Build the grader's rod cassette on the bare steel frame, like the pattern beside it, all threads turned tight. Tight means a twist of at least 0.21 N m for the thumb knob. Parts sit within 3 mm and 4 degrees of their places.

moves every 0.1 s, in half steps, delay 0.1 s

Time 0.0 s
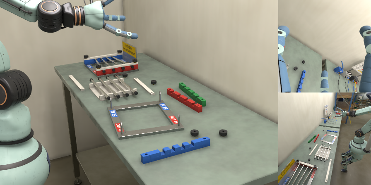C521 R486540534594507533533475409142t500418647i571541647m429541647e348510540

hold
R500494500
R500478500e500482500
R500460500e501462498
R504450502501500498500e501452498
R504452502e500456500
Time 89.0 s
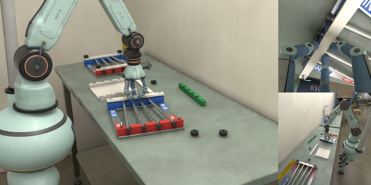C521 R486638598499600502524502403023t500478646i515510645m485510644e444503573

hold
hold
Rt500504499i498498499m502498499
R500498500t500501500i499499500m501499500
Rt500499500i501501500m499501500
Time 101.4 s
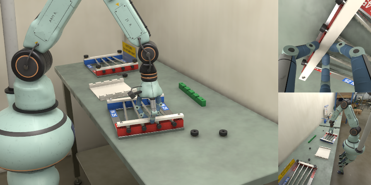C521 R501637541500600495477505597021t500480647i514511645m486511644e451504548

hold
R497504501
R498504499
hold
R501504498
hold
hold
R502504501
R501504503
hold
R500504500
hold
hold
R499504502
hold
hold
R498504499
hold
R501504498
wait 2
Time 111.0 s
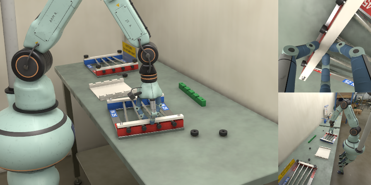C521 R501638541500600495476505597021t500479647i514511645m486511644e451504548

R500508500
R500512500
R500510500
hold
hold
R500500500t500503499i499498500m501498500
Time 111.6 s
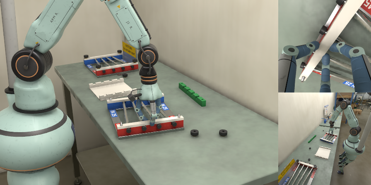C521 R501639541500600495476505597022t500479647i514511645m486511645e453505548

Rt500500501i500500501m501500500
Rt500498500i502501500m498501500
Rt500496500i504502500m496502500
Rt500494499i507503500m492503501
Ri508502500m492502501
Ri506501500m495500501
R500494500i504500501m496500501
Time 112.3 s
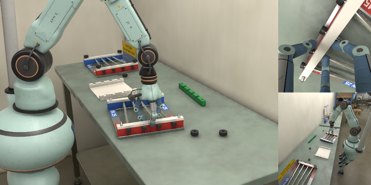C521 R501639540500600495476505597036t500473647i521514646m480514645e453505548

R502474501
R511456499501498498500m498500501
R548456489499488496500
R590470478499478491500
R617482472499474491500
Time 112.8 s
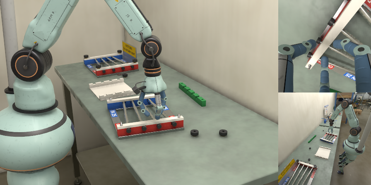C521 R508631539503600495471506595040t500472647i524514647m476514647e449503548

R626486471499472491500
R623492472500472494500
R618498474501472498500
R609504478501474503500
R597506482501476504500
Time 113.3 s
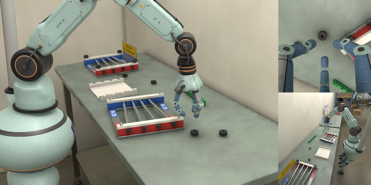C521 R541628532508600497447507585040t500472647i524514647m476514647e464515543

R585508486500478506500
R575510490502480507500
R567512489502484507500
R560516491501486504500
R542530493501490503500
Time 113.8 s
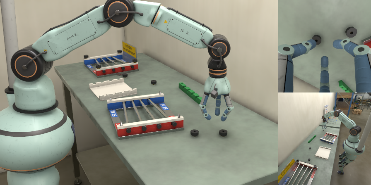C521 R562631529501600499432501573040t500472647i524514647m476514647e480537540

R524538498
R509526499500498500500
R502508501
hold
R500500500
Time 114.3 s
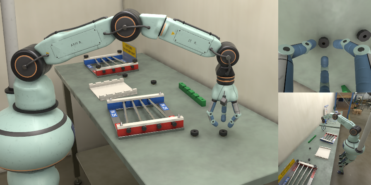C521 R567637529500600500429500571040t500472647i524514647m476514647e485549538

R502502501
R503514503
R506528508
R506534508
R504536506
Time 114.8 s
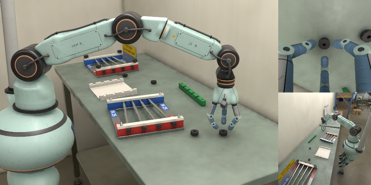C521 R568641530500600500429500571040t500472647i524514647m476514647e486551539

R501532503
R500526500
R500516500
hold
hold
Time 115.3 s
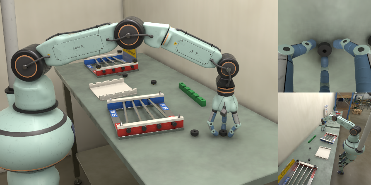C521 R568648530500600500429500571040t500472647i524514647m476514647e487555539

Rt500505500i496497500m505497500
hold
Rt500505500i496497500m505497500
Rt500501500i499499500m501499500
Rt500504499i495497498m505497498
Rt500509496i490494495m510494495
